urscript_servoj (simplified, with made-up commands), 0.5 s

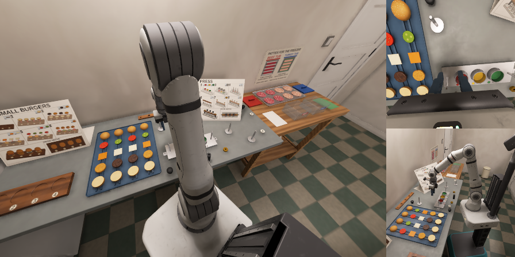R joints 20 14 121 0 45 3, 457 -149 150, 0 0 -100, -40 -92 0, 35. Torso joints 539. Base. Head -43 47. Camera -19 96 690, 50 -47 -73, -68 -73 0
servoj([0.3563, 0.2496, 2.1067, -0.0063, 0.7832, 0.0563])
rq_move(173)
set_torso([0.539])
set_base([0.000, 0.000, 0.0000])
set_head([-0.7542, 0.8227])

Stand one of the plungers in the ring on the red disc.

servoj([0.3033, 0.5217, 1.6758, -0.0020, 0.9406, 0.1065])
rq_move(181)
set_base([0.000, 0.000, -0.0006])
